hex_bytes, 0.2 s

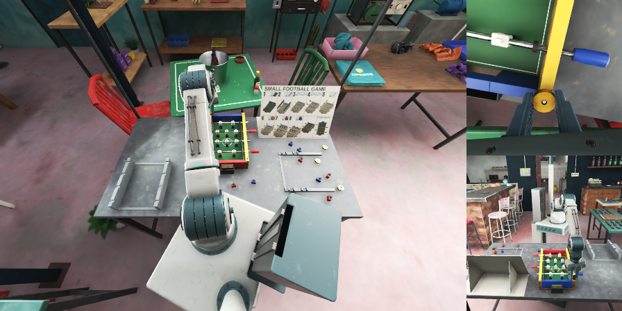R -143 713 793, -1 100 1, -95 0 -31, 25. Base. Head -67 56. Camera 813, 0 83 56, 100 0 0

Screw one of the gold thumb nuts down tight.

80B7F08067FB80E75EA95800800800800800
